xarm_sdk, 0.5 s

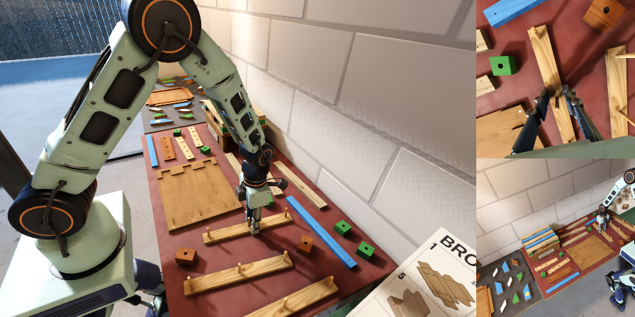R 444 25 24, -1 1 -100, -10 -99 -1, 35. Base. Camera 219 -402 630, 31 75 -59, 92 -39 -1
arm.set_servo_cartesian([444.4, 25.0, 24.3, -179.7, 0.4, -5.9])
arm.set_gripper_position(214)
base.move(0.0, 0.0, 0.0)

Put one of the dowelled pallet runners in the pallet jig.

arm.set_servo_cartesian([429.3, 54.0, 58.4, -180.5, 1.2, -17.3])
arm.set_gripper_position(0)
base.move(-0.3, 0.1, 0.0)
